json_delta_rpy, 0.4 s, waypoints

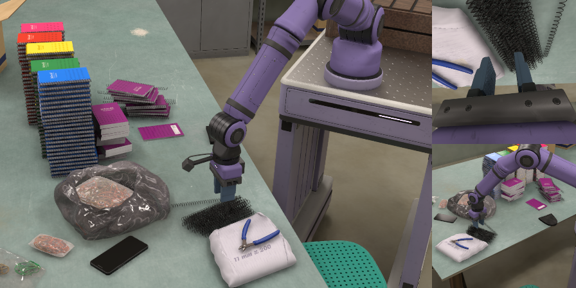R 917 -240 98, 0 1 -100, -70 -71 0, 32. Camera 2280 281 1074, -81 -33 -49, -40 92 4

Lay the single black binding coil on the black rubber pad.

{"arm": {"position": {"x": -47.1, "y": -71.4, "z": -26.1}, "rotation": {"roll": -0.2, "pitch": 0.3, "yaw": -6.2}}}
